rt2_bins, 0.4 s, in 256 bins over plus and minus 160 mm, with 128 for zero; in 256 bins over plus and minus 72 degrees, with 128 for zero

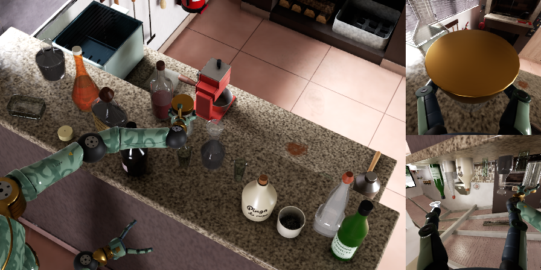R 381 143 111, 86 51 -5, -51 86 0, 83, tips 0 -50 96, 0 50 97. L 495 567 151, 12 91 -41, 99 -13 0, 60, tips 0 34 96, 0 -37 97. Camera 502 -579 1630, 3 58 -81, 100 -1 3

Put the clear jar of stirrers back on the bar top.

0 128 128 128 128 128 128 0 128 128 128 128 128 128 127 128 100 128 128 125 118 128 128 128 128 128 128
